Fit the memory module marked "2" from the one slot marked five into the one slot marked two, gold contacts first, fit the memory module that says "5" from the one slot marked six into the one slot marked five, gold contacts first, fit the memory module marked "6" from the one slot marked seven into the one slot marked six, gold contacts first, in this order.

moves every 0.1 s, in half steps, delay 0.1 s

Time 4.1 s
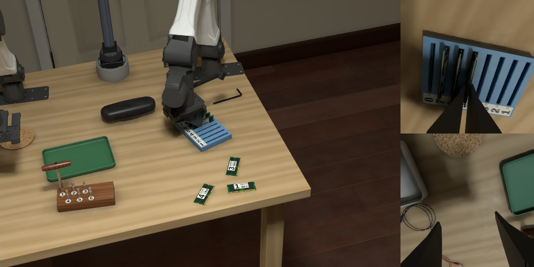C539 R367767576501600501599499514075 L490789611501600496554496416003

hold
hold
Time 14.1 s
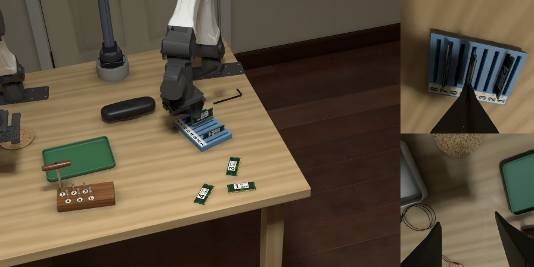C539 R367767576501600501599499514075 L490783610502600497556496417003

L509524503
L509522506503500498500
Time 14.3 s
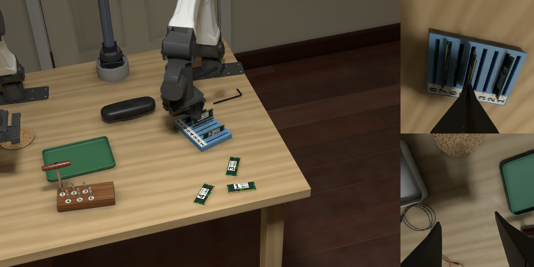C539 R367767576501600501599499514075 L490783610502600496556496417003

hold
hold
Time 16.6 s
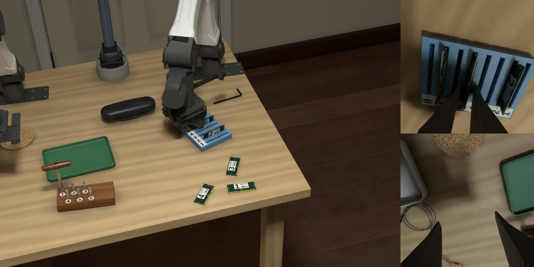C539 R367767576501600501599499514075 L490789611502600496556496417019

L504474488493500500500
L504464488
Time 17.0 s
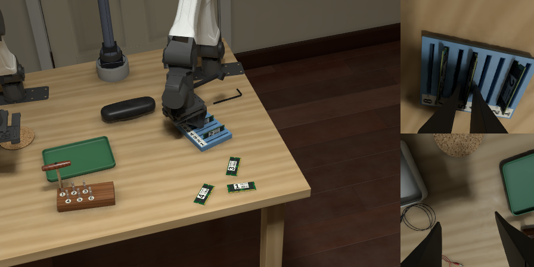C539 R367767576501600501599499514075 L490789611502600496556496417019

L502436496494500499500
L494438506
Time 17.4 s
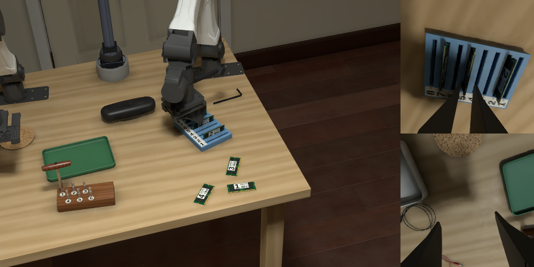C539 R367767576501600501599499514075 L490784610502600495556495417019

L474482555502496499500
L469494554499496503500
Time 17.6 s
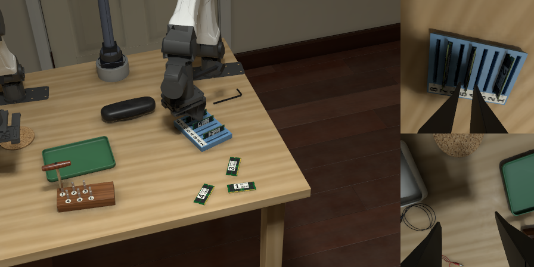C539 R367767576501600501599499514075 L489782611502600495555495417019

L470508549501496504500
L477514534499496506500
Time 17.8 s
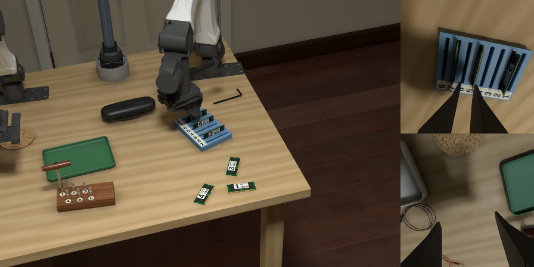C539 R367767576501600501599499514075 L486780615501600494555495417019

L481512518496498505500
L486508507
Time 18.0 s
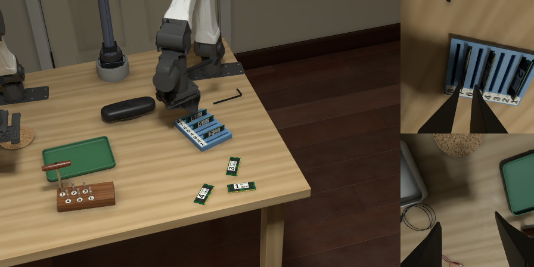C539 R367767576501600501599499514075 L485782618501600496556496417019

hold
L491500501495500503500
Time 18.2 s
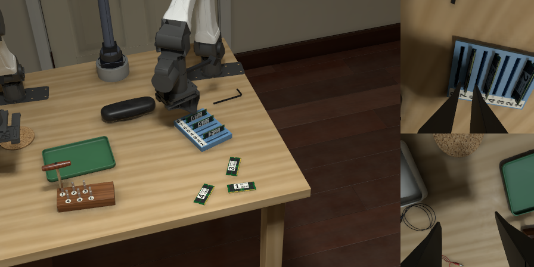C539 R367767576501600501599499514075 L485782618501600495556496417019

hold
hold
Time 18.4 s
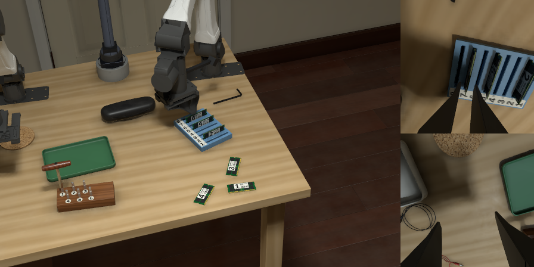C539 R367767576501600501599499514075 L485783618501600495555495417019

hold
L498514501501498502495
L503528501506496501500
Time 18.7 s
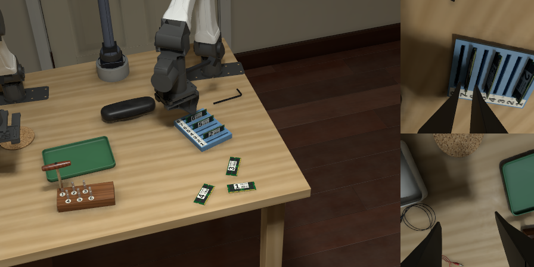C539 R367767576501600501599499514075 L485783618501600495555495417019

L502540499
L502548499504494502500
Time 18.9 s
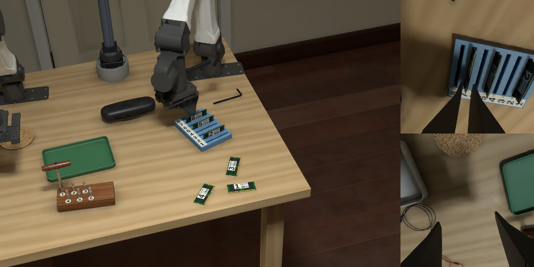C539 R367767576501600501599499514075 L485783618501600494555495417014

L501552502
L501546502
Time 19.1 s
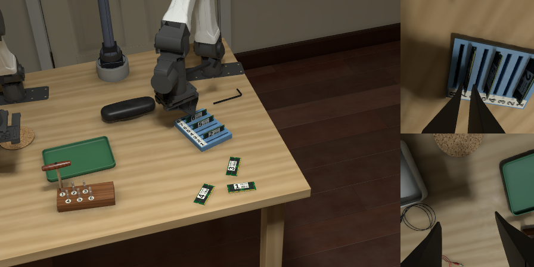C539 R367767576501600501599499514075 L485785618501600495556495417014

L499534503501496502500
L499524503503496501500
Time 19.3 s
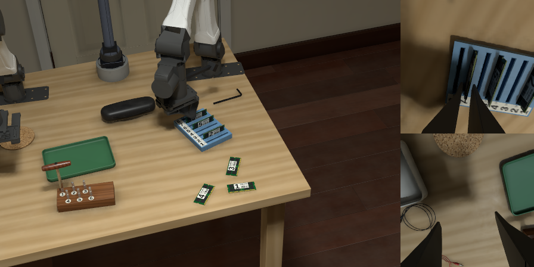C539 R367767576501600501599499514075 L485788618501600496556496417014

hold
L500514507
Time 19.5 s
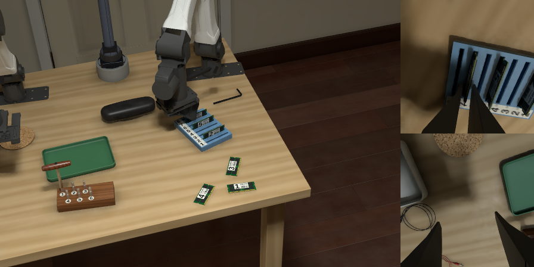C539 R367767576501600501599499514075 L485789618501600495556496417014

hold
L500512507
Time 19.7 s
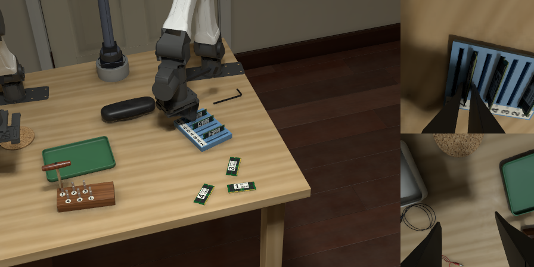C539 R367767576501600501599499514075 L485789618501600495556496417014

L500512507506498501486
hold
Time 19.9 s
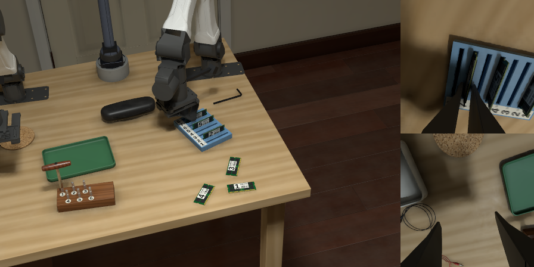C539 R367767576501600501599499514075 L485789618501600496556496418014

hold
hold
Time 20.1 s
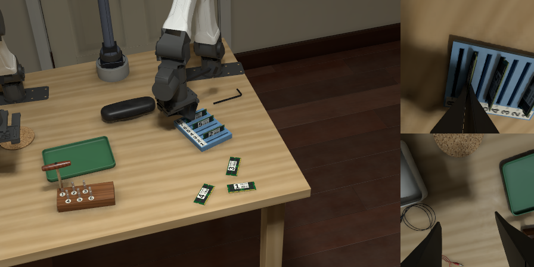C539 R367767576501600501599499514075 L485789618501600496556496418003

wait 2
L496496498499498503500
L494482492495498503500
L494474492
L494468492
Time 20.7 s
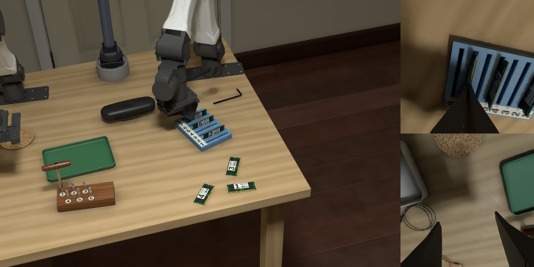C539 R367767576501600501599499514075 L485789618501600496556496418003

L497460495
L498454497498498504500
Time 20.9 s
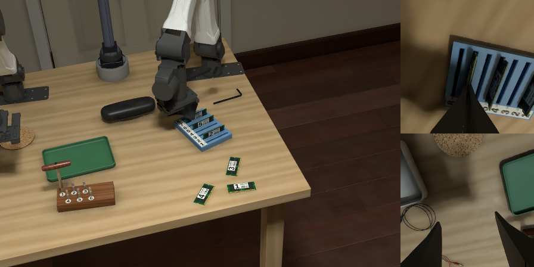C539 R367767576501600501599499514075 L485788618501600496556496418003

L502460496501500502500
L507470493506502501500
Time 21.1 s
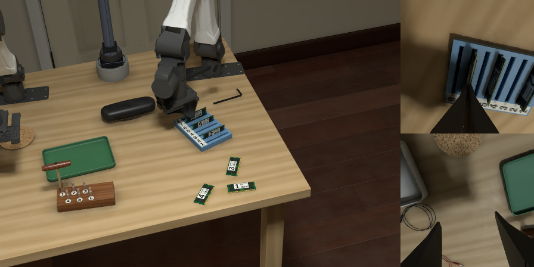C539 R367767576501600501599499514075 L485786617501600495556496418003

L513478484
L516484477
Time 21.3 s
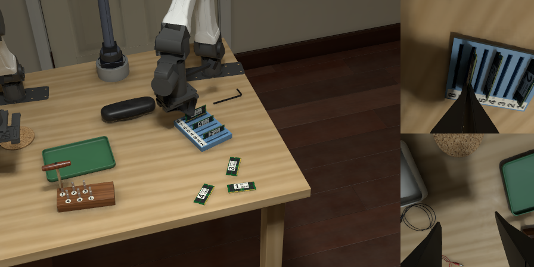C539 R367767576501600501599499514075 L485784617501600496556496418003

L516492477
L512500482
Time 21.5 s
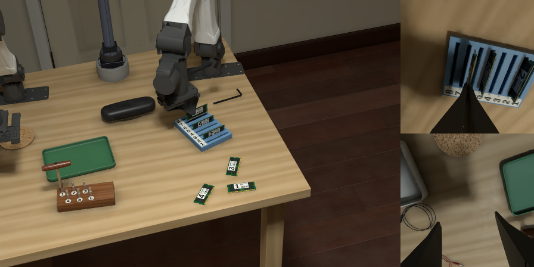C539 R367767576501600501599499514075 L487783615501600496557496418003

L507512488503502501500
L504522495
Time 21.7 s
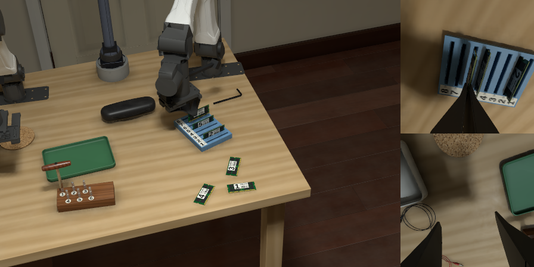C539 R367767576501600501599499514075 L487783614501600496557496418003

L502524499
L501524502
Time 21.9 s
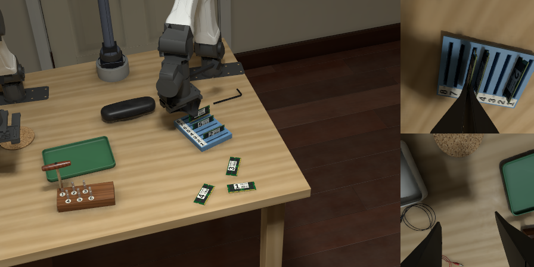C539 R367767576501600501599499514075 L487783614501600496556496418003

L503522505
hold
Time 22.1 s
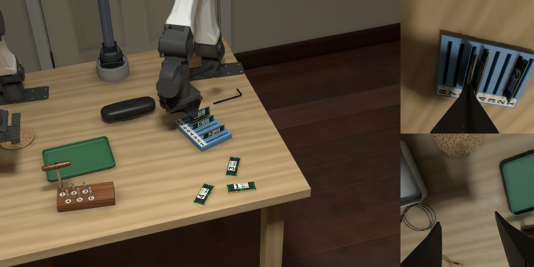C539 R367767576501600501599499514075 L487784614501600495556496418003

hold
hold
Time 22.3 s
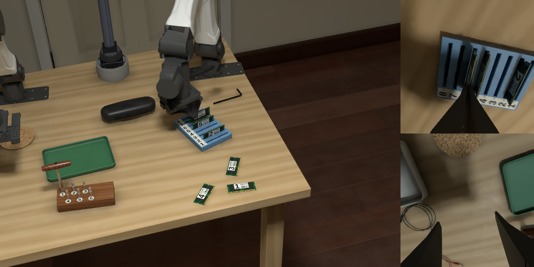C539 R367767576501600501599499514075 L487785614501600496556496418003

L502516503
L502520503
L502522503
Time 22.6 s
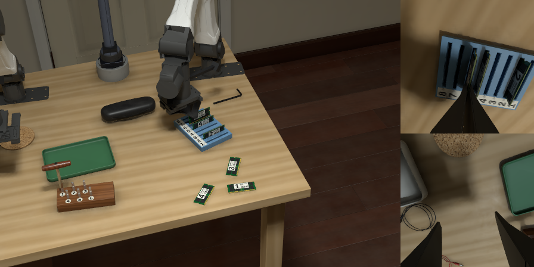C539 R367767576501600501599499514075 L487785614501600495556496418003

L502522503
L501524502
